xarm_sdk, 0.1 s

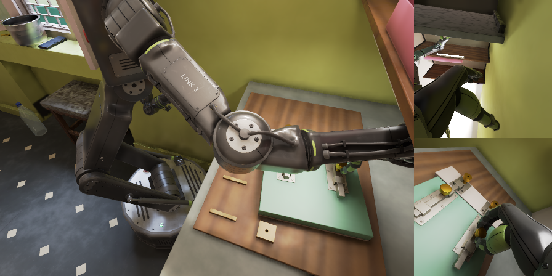R 438 -523 883, -1 -2 -100, 48 88 -2, 18, tips 15 31 124, 24 63 125, 7 64 125, -9 40 64, -21 39 57. L 229 188 797, 62 28 73, -45 89 3, 96, tips 15 12 123, 21 -106 124, 4 -106 125, -13 -107 122, -28 -104 102. Base. Camera -2 -711 1344, 24 65 -72, 92 -38 -3
right.set_servo_cartesian([438.5, -522.7, 882.6, -178.8, -0.3, 151.4])
right.set_gripper_position(158)
right.move_thumb(14.9, 30.8, 123.7)
right.move_index(23.6, 63.4, 125.1)
right.move_middle(6.5, 64.0, 124.5)
right.move_ring(-9.5, 39.8, 63.8)
right.move_little(-21.0, 39.0, 57.0)
left.set_servo_cartesian([228.5, 188.3, 797.3, 2.7, 43.1, 28.5])
left.set_gripper_position(850)
left.move_thumb(15.0, 12.1, 123.1)
left.move_index(21.1, -105.7, 124.2)
left.move_middle(4.0, -106.3, 125.3)
left.move_ring(-12.5, -106.9, 121.6)
left.move_little(-28.1, -104.4, 102.2)
base.move(0.0, 0.0, 0.0)

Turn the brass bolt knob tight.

right.set_servo_cartesian([436.5, -524.0, 883.4, -179.2, 0.0, 126.4])
right.set_gripper_position(25)
right.move_thumb(16.9, 47.8, 118.7)
right.move_index(21.8, 54.0, 122.3)
right.move_middle(6.3, 55.0, 121.2)
right.move_ring(-9.5, 39.9, 60.8)
right.move_little(-20.0, 39.3, 55.1)
left.set_servo_cartesian([227.4, 187.8, 797.7, 2.6, 43.0, 28.4])
